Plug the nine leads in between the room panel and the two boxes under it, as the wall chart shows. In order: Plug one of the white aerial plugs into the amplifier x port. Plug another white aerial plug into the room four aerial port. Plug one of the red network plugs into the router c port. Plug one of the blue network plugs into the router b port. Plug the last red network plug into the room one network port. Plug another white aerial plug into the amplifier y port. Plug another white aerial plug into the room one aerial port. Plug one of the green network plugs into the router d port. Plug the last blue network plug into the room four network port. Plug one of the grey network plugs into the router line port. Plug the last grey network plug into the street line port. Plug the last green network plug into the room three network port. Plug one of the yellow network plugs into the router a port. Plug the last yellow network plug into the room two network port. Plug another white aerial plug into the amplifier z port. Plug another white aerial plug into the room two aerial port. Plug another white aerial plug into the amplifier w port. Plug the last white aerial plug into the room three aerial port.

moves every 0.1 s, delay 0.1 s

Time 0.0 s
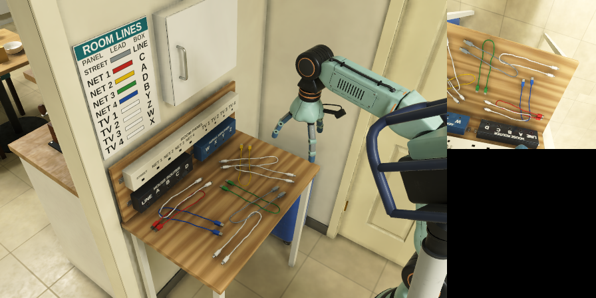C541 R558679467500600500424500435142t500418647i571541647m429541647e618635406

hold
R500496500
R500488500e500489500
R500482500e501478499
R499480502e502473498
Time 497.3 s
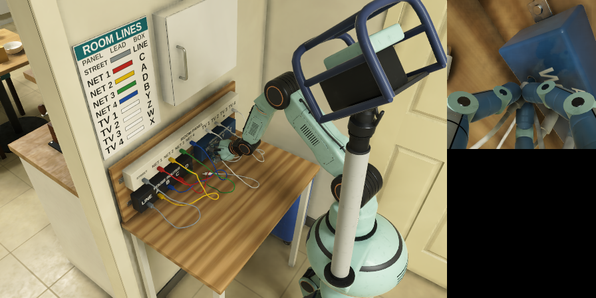C541 R487784572440564548528461588008t500491647i508505646m488511647e549665514

R499501501
R499501501
R499501501i501499501
R499500501
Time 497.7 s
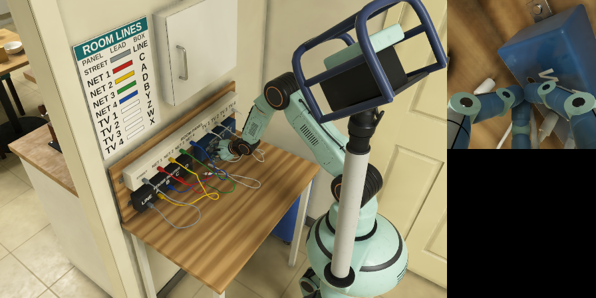C541 R487785573440564548528461588000t500494645i508506646m492504644e549666514

R499500501
R498499501i500499500
R498500501
hold
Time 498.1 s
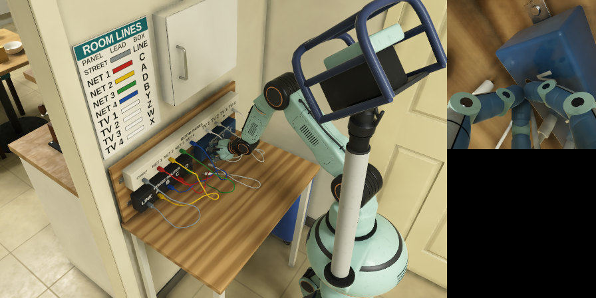C541 R486784573440564548528461588001t500495645i509506647m492504644e549666514

hold
hold
R502500499t500484502i509505500m490507503
R504500497
R506500495t500486502
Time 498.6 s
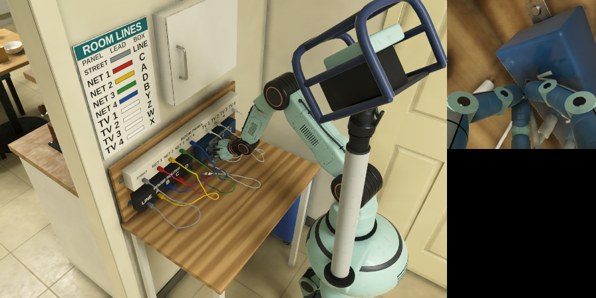C541 R487784573440564548528461588009t500489646i512507647m489506645e549666514

R508501495m495503501
R509505495499500501500
R509509495499500502500
R509510494500500503500i500500499
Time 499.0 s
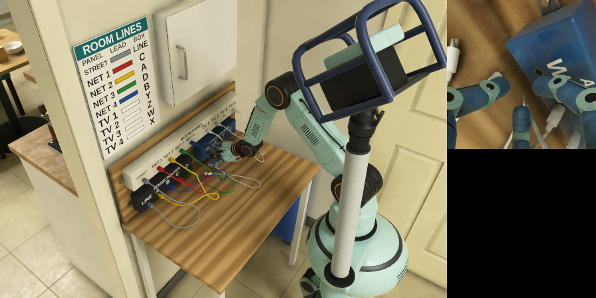C541 R491786570439563547529462588026t500479647i518511647m482510646e550666515

R510511494500500503500
R510511495500500503500
R509510495500500503500
R506506497
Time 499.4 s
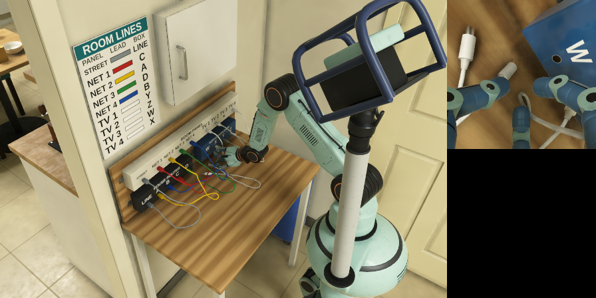C541 R494790568437561548530463588025t500479647i518511646m482510646e550668517

hold
hold
hold
R506496495500499500500t500505500i497498500m504498500
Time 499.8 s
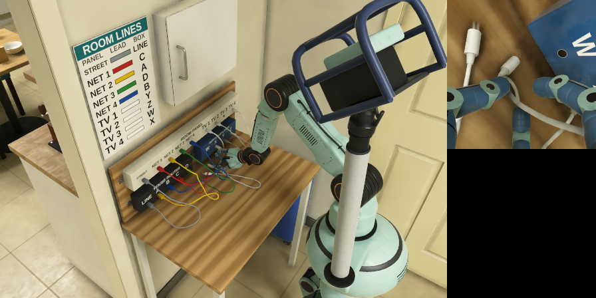C541 R495791568436560548531463588026t500479647i518511646m482510646e550669518

R514491490500498500500
R521488485500496500500i496498500
R528488481499492500500t500507497i493496497m507496497
R535489477499488499500t500516491i481489488m520489488
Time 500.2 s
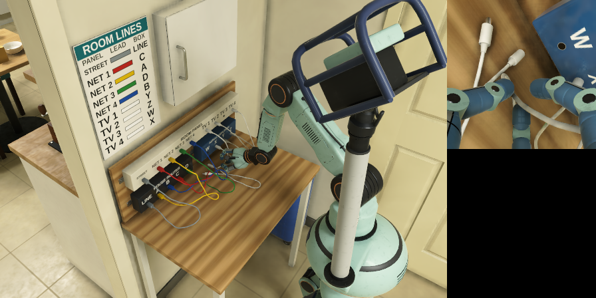C541 R502787562434560544527463589018t500484647i515509646m486508646e553665517

R541491474499485499500t500520489i477486484m524486484
R542493472499483499500t500495502i505502503m495503503
R544494471498482498500t500493504i507506506m492505505
R543493473498483498500t500492504i507507506m491505505
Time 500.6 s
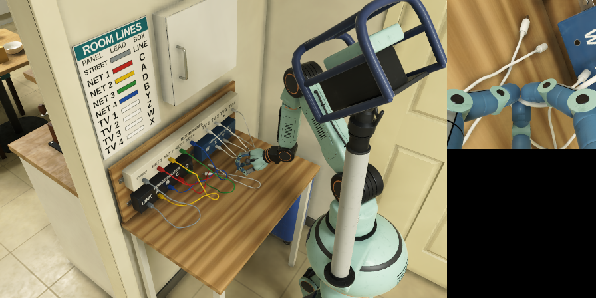C541 R519783551427562528506464593006t500489644i512505645m492506643e565658520

R538494477499484498500i503503502
R521509488499487499500t500499500i500501500m499500501
R506524498499491499500t500501499i499499499m501499499
R499526502499495499500t500502499i498498499m502499499
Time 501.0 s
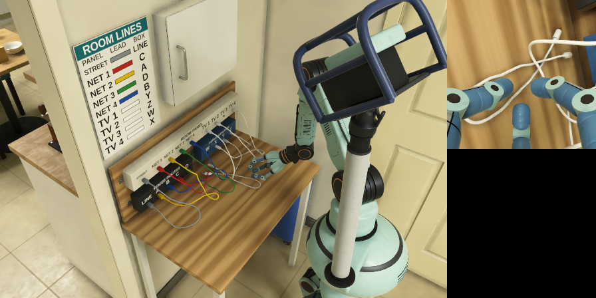C541 R532786542424564511485466593019t500483647i515509648m485508647e576659526

R499519501500497500500
R501509500
hold
hold
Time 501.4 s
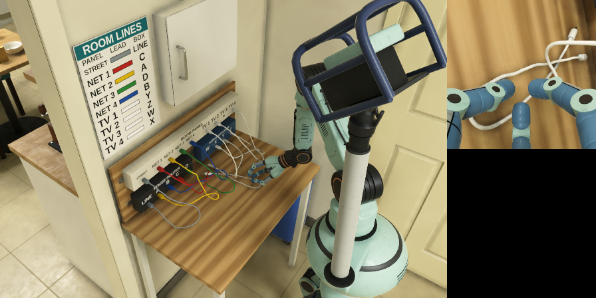C541 R531791543424564509482466592016t500484647i514508647m486508647e576664530

hold
hold
hold
hold
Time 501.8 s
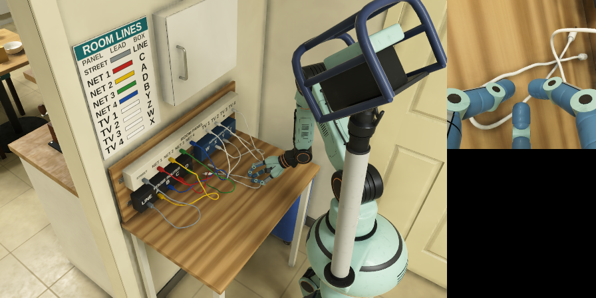C541 R531791543424564509482466592016t500484647i514508647m486508647e576664530

R490503501500502499500
R481505503500504499500
R477506504500505500500
R478506504500505500500
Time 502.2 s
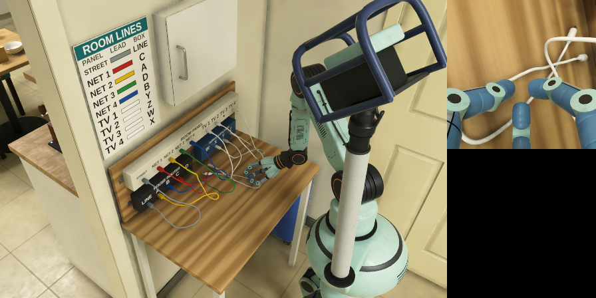C541 R526793544425565512485466593016t500484647i514508647m486508647e572665529

R478506505500505500500
R479506504500505500500
R487508502
R496510501
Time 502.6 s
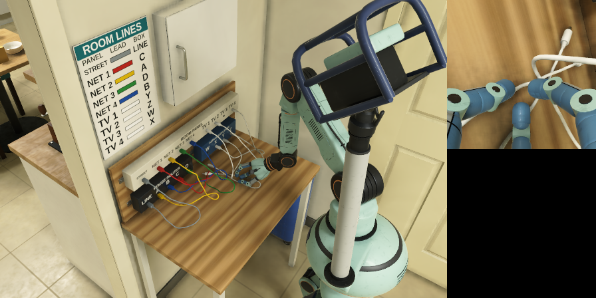C541 R517796546426565517492466594016t500484647i514508647m486508647e564668527

R500508501
R500506500
R500504500
R500503500
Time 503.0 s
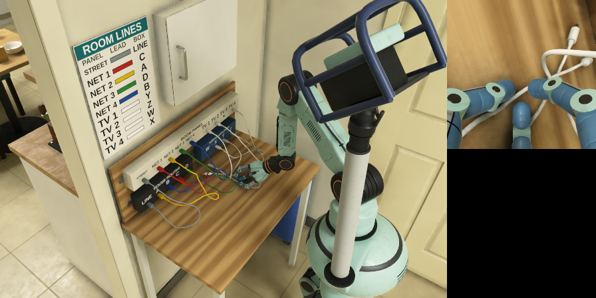C541 R517799546426565517492466594015t500485646i514508647m487508646e562671528

hold
hold
R500503500t500504501i495497500m503497501
hold
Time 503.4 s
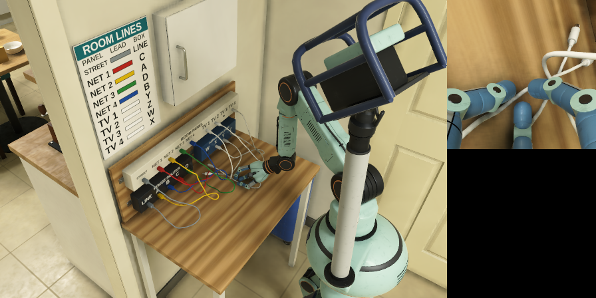C541 R517799546426565517492466594013t500486646i513507647m488509646e562672529

R500503501i495497499
R500503501t500504500i494497499m504496500
Rt500504501i495497500m504496500
R501501499t500504501m504496500
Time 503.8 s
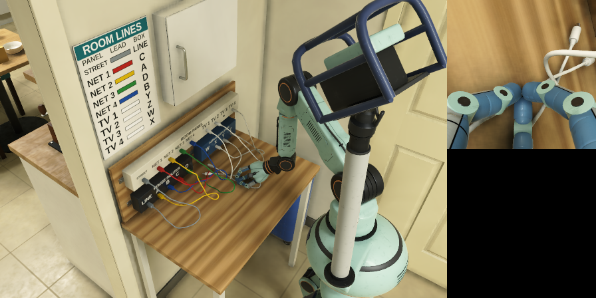C541 R517800546426565517492466594002t500492646i508504647m493506647e562672529

R506500495t500504500i495497499m504496499
R512500490t500506500i493496499m506495499
R518500486t500505499i494496498m505495498
R522500482t500507497i490494495m508493495
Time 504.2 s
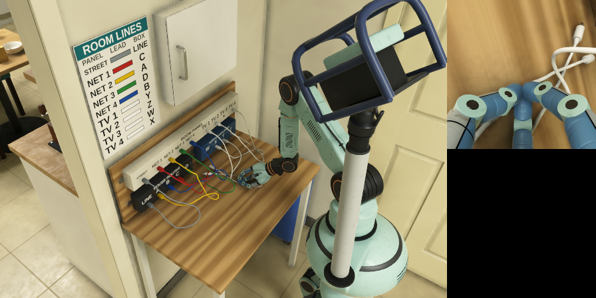C541 R521799542426565517492466594000t500495649i507505650m494505649e564672530

R525501480t500512493i483490489m515489490
R526501480t500515491i480488486m518488487
R525501481i481488487
R522500482500500499500t500513493i483490489m516489489
